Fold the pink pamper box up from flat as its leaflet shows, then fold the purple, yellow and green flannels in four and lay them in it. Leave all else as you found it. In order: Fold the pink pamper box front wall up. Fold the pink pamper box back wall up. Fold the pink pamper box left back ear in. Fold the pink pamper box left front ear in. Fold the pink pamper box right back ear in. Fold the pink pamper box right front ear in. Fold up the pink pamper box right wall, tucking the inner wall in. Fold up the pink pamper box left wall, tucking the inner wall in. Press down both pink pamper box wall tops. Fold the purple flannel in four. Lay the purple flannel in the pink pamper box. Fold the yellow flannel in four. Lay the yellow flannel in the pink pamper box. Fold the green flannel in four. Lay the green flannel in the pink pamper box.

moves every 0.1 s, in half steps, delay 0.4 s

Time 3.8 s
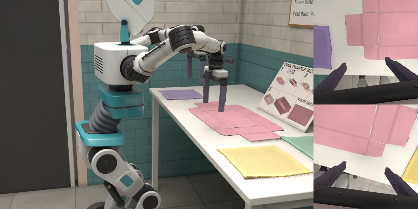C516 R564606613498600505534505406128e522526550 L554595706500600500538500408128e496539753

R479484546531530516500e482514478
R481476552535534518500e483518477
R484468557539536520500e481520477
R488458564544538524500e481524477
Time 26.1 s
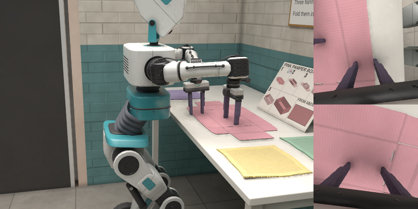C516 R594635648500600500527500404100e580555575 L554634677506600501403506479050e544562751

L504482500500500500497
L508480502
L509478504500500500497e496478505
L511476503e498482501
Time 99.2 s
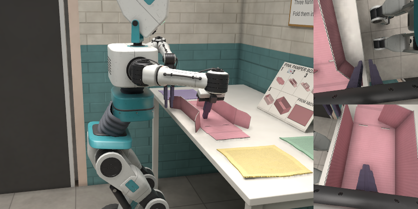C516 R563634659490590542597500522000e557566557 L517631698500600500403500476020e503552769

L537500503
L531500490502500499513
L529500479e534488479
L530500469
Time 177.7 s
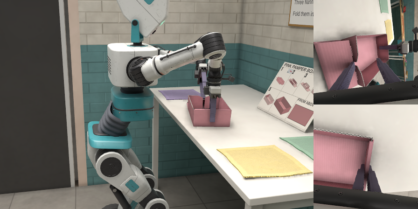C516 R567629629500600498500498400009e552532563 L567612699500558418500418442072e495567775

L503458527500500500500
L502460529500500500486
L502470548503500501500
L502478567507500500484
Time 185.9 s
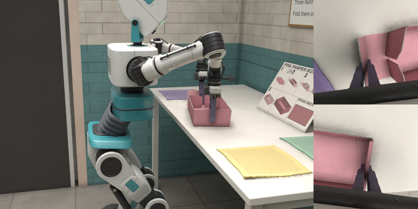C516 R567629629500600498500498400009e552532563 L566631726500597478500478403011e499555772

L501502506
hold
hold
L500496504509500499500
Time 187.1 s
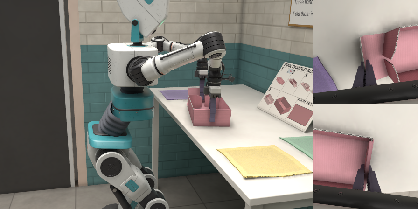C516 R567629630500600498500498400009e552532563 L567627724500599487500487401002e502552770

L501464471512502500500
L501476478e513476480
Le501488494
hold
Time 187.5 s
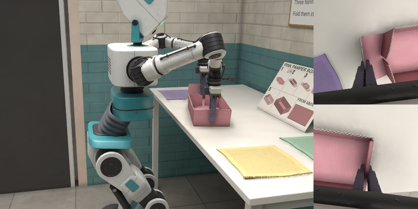C516 R567629629500600500500500400010e551532562 L566619721500600501500501400002e506545765

hold
hold
L501488483507500500500
L500478469516500499500
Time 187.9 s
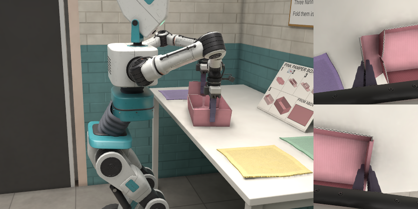C516 R567629629500600499500499400009e552532562 L567616719500600504500504400002e508542762

L500476462519500500500
L501480464519500500500
L501484464516502499500
L501486464516502499500
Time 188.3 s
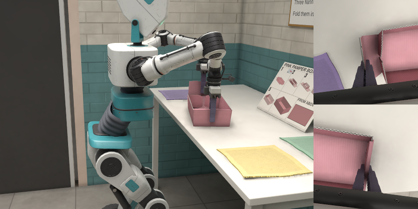C516 R567629630500600499500499400009e552532563 L567614716500600510500510400002e511540759

L500490467516500499500
L498492471516500499500
L500496477513502499500
L501496483509502499500
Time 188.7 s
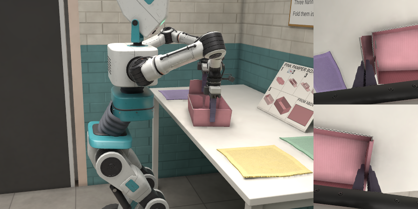C516 R567629629500600499500499400009e552532563 L567611709500598522500522402002e516537751

L501498490
hold
hold
L501500497500500500512
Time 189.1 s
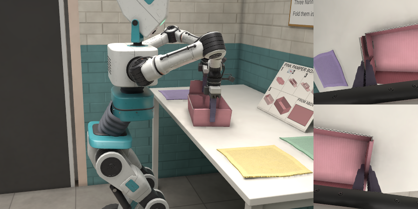C516 R567629629500600499500499400009e552532563 L567609703500594534500534406002e523534739

hold
L500500500
hold
L500500500500500500497
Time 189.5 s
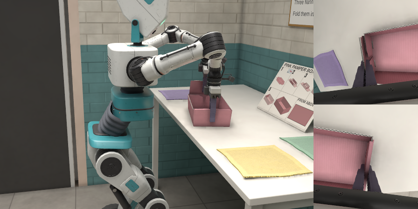C516 R567629629500600499500499400009e552532563 L567609702500594534500534406002e523534739

hold
hold
hold
L501510497493500500516
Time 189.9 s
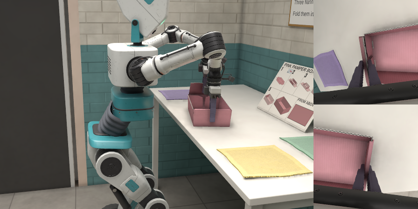C516 R567629629500600498500498400009e552532563 L567609702500594535500535406015e523534739

L501526497481500500500
L500540493471502502532e485524547
L500550486462502503500
L500554477457500503540
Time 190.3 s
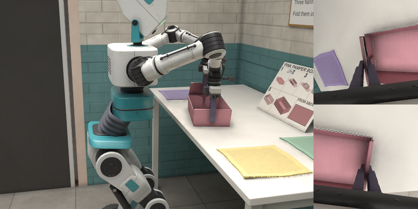C516 R567629629500600498500498400009e552532563 L567609702500594535500535406013e523534738

L500534477456500502527
L500510474456500502534
L498504471458500501500
L499500472459500502525
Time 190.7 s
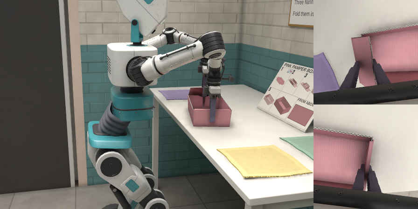C516 R567629629500600498500498400009e552532563 L567616700500599512499512401058e519539749

L500498469457500503500
L500496474457500503511
L500494474456500502500e472534534
L500494477456500502500
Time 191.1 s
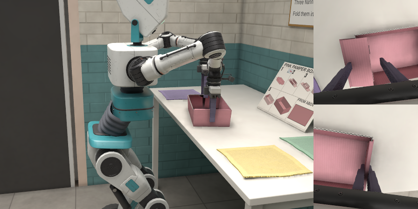C516 R567629629500600498500498400009e552532563 L567614695500599484499484401114e513546759

L499496479454500503500
L499498487452500502500
L499500494450500503500
L498502497452502502500
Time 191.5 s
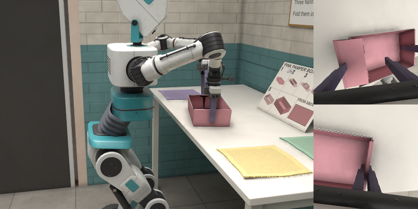C516 R567629629500600498500498400009e552532563 L567610693500593463500463407125e509549764

L498506497452502502500
L499510494459500502500
hold
hold
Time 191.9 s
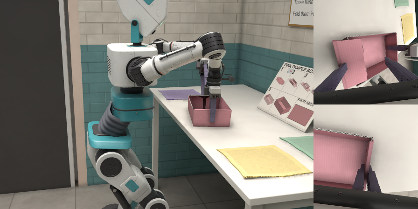C516 R567629629500600498500498400009e552532563 L567605694500577436500436423124e500559772

L499524484
hold
L498516489489502502497
L499506498
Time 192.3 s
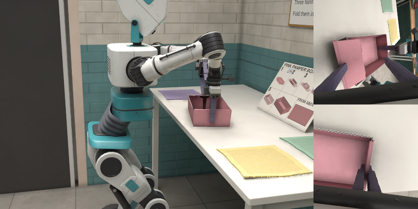C516 R567629629500600498500498400009e552532563 L567603696501568427500427432123e497563774

L499494510489500502491
L500480519
L500474533494500501494e492492505
L502484553e485490507
L502500563
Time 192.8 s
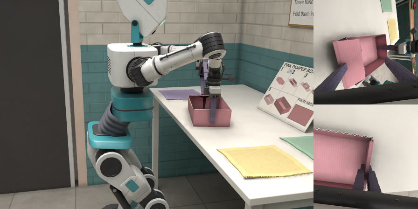C516 R567629629500600498500498400009e552532563 L567602696500567426500426433124e497563774

L502514563
L502526553
L502538537
L500534523
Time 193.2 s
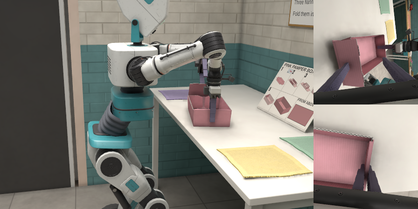C516 R567629629500600498500498400009e552532563 L567599705500565424500424435110e495562775

L499518510
hold
hold
hold
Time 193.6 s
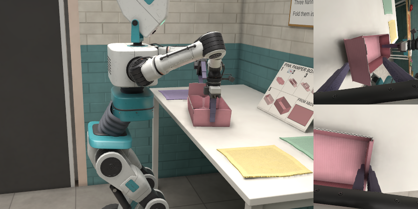C516 R567629629500600498500498400009e552532563 L567605715499564423500423436110e493564776

L502516499493500500510
L501530494486500500500
L501536483486500500500
L501532471488500500500
L500522467
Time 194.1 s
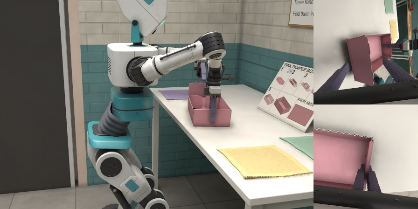C516 R567629629500600498500498400009e552532563 L566606716500564424500424436110e492565776

L501510468e503498498
L500496474
L500486481
L500482481
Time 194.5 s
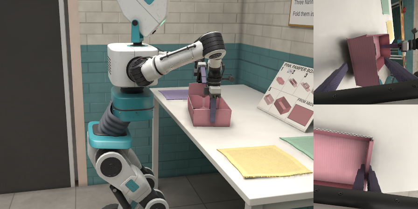C516 R567629629500600498500498400009e552532563 L567613712499557418500418443120e492571776

L499480479
L500482477
L501486476
L501488476
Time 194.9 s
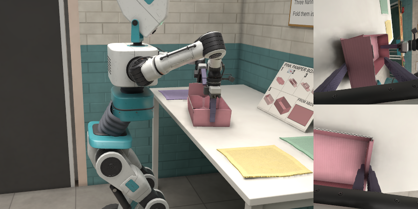C516 R567629629500600498500498400009e552532563 L567612707499556417500417444120e493570776

L500492477
L501494478
L500496481
L502498485
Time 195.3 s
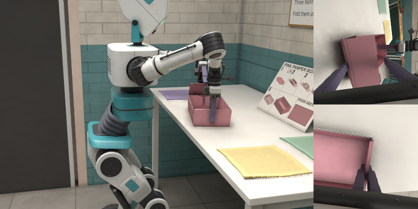C516 R567629629500600498500498400009e552532563 L566608702499556417500417444120e494569775

L501500487
L500500493
hold
hold
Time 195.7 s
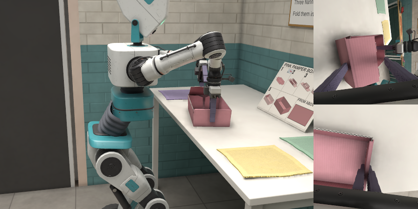C516 R567629629500600498500498400009e552532563 L566607697500556417500417444121e495568775

L499510503500500500477
L500520504504500500460
L500526507510500501460
L500524504514500500460
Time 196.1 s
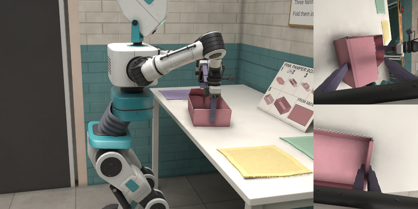C516 R567629629500600498500498400009e552532563 L567607696500556417500417444121e496568775

L501520502525500498480e511476495
L501514497533500500500e521462492
L501512494536500501500e522458486
L501512494535500499500
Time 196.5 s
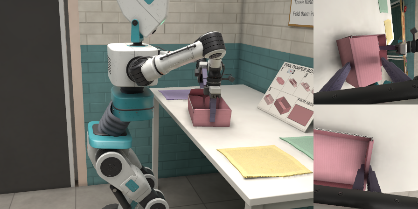C516 R567629629500600498500498400009e552532563 L566610697499560420500420440091e496569774

L501512494535500499500
L500510496535502499496
L501510497537502498500
L501512497538500500500
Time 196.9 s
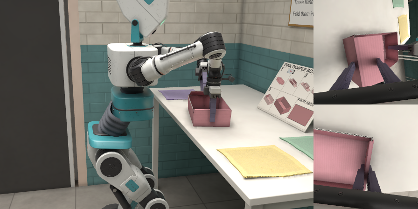C516 R567629629500600498500498400009e552532563 L566614696499579438500438421071e501560772

L502512499536500501500
L500510500533500500500
L501506502521500499500
L500504500506500499497
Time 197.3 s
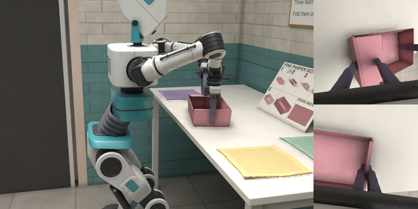C516 R567629629500600498500498400009e552532563 L566616695500591459499459409067e506554767

hold
hold
hold
hold
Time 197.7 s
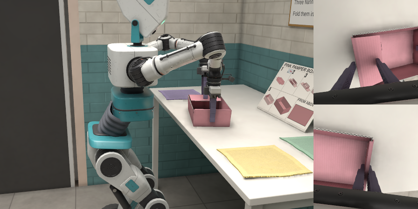C516 R567629629500600498500498400009e552532563 L566618695499598481500481402067e513548760

hold
L501506502510500501500
L501512502519500500496
L501516502519500500500
L500518504514500500490e515488479
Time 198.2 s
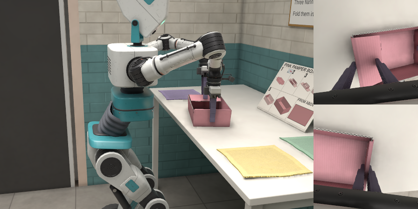C516 R567629629500600498500498400009e552532563 L566618695500598481500481402064e512548760

L501520506
L500522504503500501490
L500524507
L500526504498502501490
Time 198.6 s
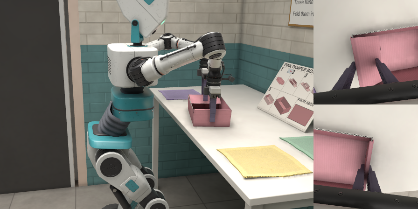C516 R567629629500600498500498400009e552532563 L566621696500600494500494400055e516545755

L500522507498500501492
L498520504
L499516506
hold
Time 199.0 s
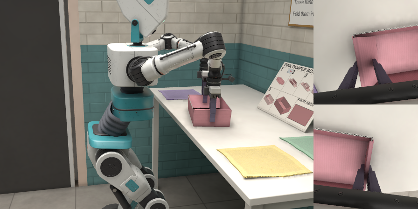C516 R567629629500600498500498400009e552532563 L567624698500600496500496400037e516546756

L501504502
hold
hold
hold
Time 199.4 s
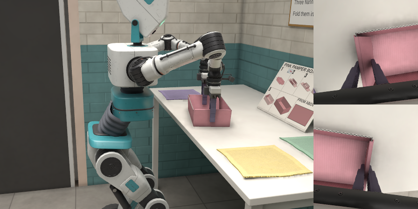C516 R567629629500600498500498400009e552532563 L566626699500600495500495400036e516548756

hold
L500502504500500500493
L501502509
L502502511
L502500511502500499493
L502500511
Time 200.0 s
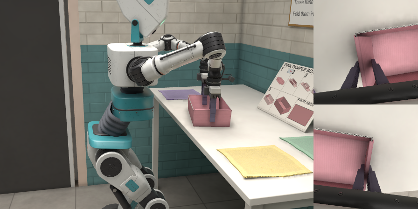C516 R567629629500600498500498400009e552532563 L566626699499600495500495400038e516548757

L500500512503500501493
L500500512504500500500
L502500511507500500500
L501500509507500500500
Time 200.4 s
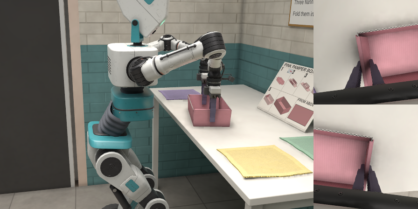C516 R567629629500600498500498400009e552532563 L566627700500600495500495400024e515548757

L501500509509500499493
L501500509509500499504
L503500508507500500500
hold
